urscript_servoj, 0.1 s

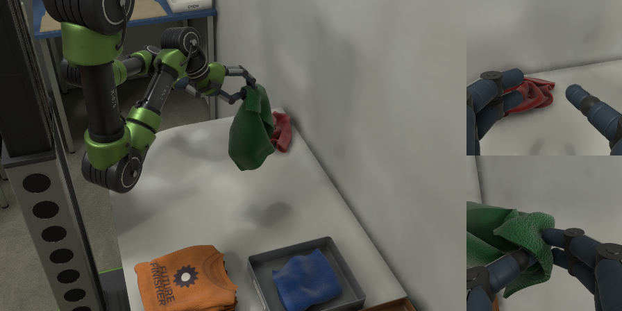R joints -47 -10 132 -23 -106 32, 450 -24 405, 91 0 -41, 41 14 90, 0, tips 0 -7 141, 12 6 143, -12 10 145. L joints 48 -15 88 73 -106 -12, 429 269 226, 90 -36 -25, -37 -93 -1, 40, tips 0 29 145, 12 -28 147, -12 -28 147. Torso joints 827. Base. Camera 61 -1103 1152, 23 72 -65, 95 -30 0
servoj([-0.8136, -0.1727, 2.2987, -0.4013, -1.8483, 0.5636]) # right
rq_move(255) # right
set_thumb([0.000, -0.007, 0.141]) # right
set_index([0.012, 0.006, 0.143]) # right
set_middle([-0.012, 0.010, 0.145]) # right
servoj([0.8383, -0.2537, 1.5361, 1.2661, -1.8513, -0.2088]) # left
rq_move(175) # left
set_thumb([0.000, 0.029, 0.145]) # left
set_index([0.012, -0.028, 0.147]) # left
set_middle([-0.012, -0.028, 0.147]) # left
set_torso([0.827])
set_base([0.000, 0.000, 0.0000])

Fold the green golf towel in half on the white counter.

servoj([-0.8135, -0.1782, 2.2882, -0.4001, -1.8337, 0.5699]) # right
set_thumb([0.000, 0.014, 0.129]) # right
set_index([0.012, -0.010, 0.135]) # right
set_middle([-0.012, -0.011, 0.135]) # right
servoj([0.8386, -0.2475, 1.5135, 1.2616, -1.8466, -0.2263]) # left
set_torso([0.838])
